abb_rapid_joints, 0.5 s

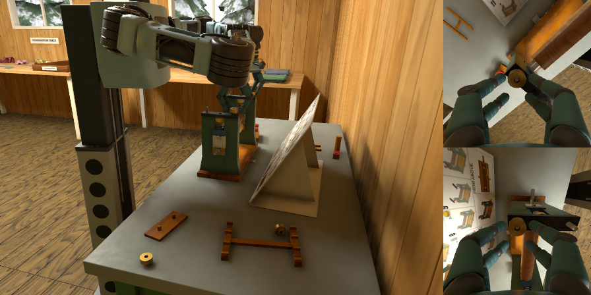R joints 76 25 -79 119 -99 100 104, 348 -23 243, 0 0 -100, -97 22 0, 35, tips 19 -25 131, 19 26 131, -19 22 130, -19 -22 130. L joints 98 68 -101 120 -89 86 -100, 411 265 243, -1 0 -100, -88 -48 1, 35, tips 18 25 131, 19 -26 131, -19 -21 130, -19 21 130. Torso joints 764. Base. Camera 327 -1010 481, -2 93 -36, 100 3 1
T_ROB_R: MoveAbsJ [75.9,25.4,-79.2,118.9,-99.1,99.8,104.4], vmax, fine, tool0;
T_ROB_R: g_MoveTo 35.1;
T_ROB_R: Set_thumb [18.6,-24.9,130.8];
T_ROB_R: Set_index [18.6,26.4,131.2];
T_ROB_R: Set_middle [-18.6,21.6,130.1];
T_ROB_R: Set_ring [-18.6,-21.8,130.4];
T_ROB_L: MoveAbsJ [98.3,68.5,-100.6,120.1,-88.8,86.1,-100.2], vmax, fine, tool0;
T_ROB_L: g_MoveTo 34.8;
T_ROB_L: Set_thumb [18.1,25.4,131.0];
T_ROB_L: Set_index [18.6,-25.5,131.2];
T_ROB_L: Set_middle [-18.6,-21.0,130.0];
T_ROB_L: Set_ring [-18.6,21.3,130.1];
Set_torso [764.4];
Set_base [0.0,0.0,0.0];

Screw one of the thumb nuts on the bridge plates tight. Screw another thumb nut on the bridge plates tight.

T_ROB_R: MoveAbsJ [78.6,27.4,-81.9,123.7,-97.0,97.9,37.1], vmax, fine, tool0;
T_ROB_R: g_MoveTo 32.5;
T_ROB_R: Set_thumb [18.6,-25.2,130.8];
T_ROB_R: Set_index [18.6,24.4,131.3];
T_ROB_R: Set_middle [-18.6,24.3,131.4];
T_ROB_R: Set_ring [-18.6,-23.4,130.8];
T_ROB_L: MoveAbsJ [98.2,66.8,-100.4,122.8,-88.9,85.8,-24.6], vmax, fine, tool0;
T_ROB_L: g_MoveTo 33.1;
T_ROB_L: Set_thumb [18.1,24.4,130.9];
T_ROB_L: Set_index [18.6,-24.5,131.1];
T_ROB_L: Set_middle [-18.6,-23.6,130.7];
T_ROB_L: Set_ring [-18.6,23.9,130.8];
Set_base [0.1,0.0,0.0];
